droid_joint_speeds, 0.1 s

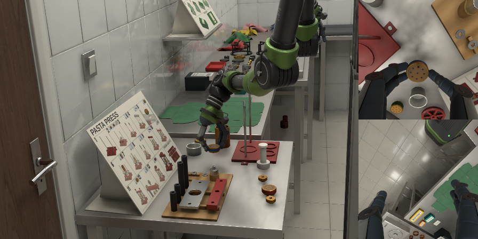R joints 85 11 115 -29 -96 -141, 66 -680 1109, 0 0 -100, 70 71 0, 126, tips 0 -75 146, 12 74 147, -12 74 147. L joints -54 13 66 -39 -87 -75, 397 -95 846, 0 0 -100, 70 72 -1, 38, tips 0 27 144, 12 -28 146, -12 -27 146. Torso joints 787. Base. Camera 37 1556 1522, 26 -91 -32, -96 -26 -7

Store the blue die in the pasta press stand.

[0.00, 0.00, 0.00, 0.00, 0.00, 0.00, 0.00, 0.000, 0.000, 0.000, 0.000, 0.000, 0.000, 0.000, 0.000, 0.000, -0.39, -0.11, 0.68, 0.01, -0.19, -0.66, 0.82, 0.000, 0.000, 0.000, 0.000, 0.000, 0.000, 0.000, 0.000, 0.000, 0.000, 0.000, 0.000, 0.00]
